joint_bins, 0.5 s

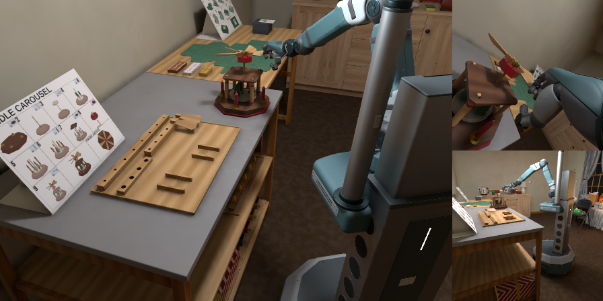R joints -17 16 111 -12 -1, 662 194 957, 45 13 -89, 85 26 46, 18, tips 17 24 106, 17 70 108, 7 44 74. Torso joints 474. Base. Camera -701 617 1486, 82 -15 -56, -18 -98 -1

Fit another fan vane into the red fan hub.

100 134 110 158 119 56 128 128 128 128 128 128 128 128 128 128 128 128 128
